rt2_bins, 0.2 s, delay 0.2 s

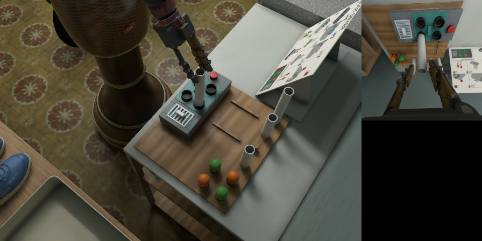R 611 1 257, 55 11 -83, -21 98 -1, 46. Camera 1053 -411 1067, -38 28 -88, 64 76 -3

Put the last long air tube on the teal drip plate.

0 146 145 141 128 127 133 161
